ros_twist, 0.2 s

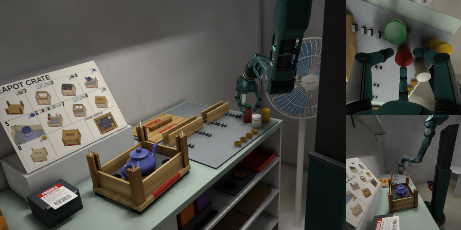R 482 -207 70, 1 0 -100, -100 -3 -1, 48, tips 0 -32 152, 28 16 153, -28 16 152. Base. Camera -505 752 619, 81 -46 -37, -53 -84 -11

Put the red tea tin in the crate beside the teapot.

twist: {linear: {x: 0.000, y: 0.000, z: 0.000}, angular: {x: 0.00, y: 0.00, z: 0.00}}
gripper: {position: 0.033}
thumb: {thumb_x: 0.000, thumb_y: 0.034, thumb_z: 0.000}
index: {index_x: -0.024, index_y: -0.015, index_z: 0.000}
middle: {middle_x: 0.026, middle_y: -0.015, middle_z: 0.000}
cmd_vel: {linear: {x: 0.000, y: 0.000}, angular: {z: 0.00}}
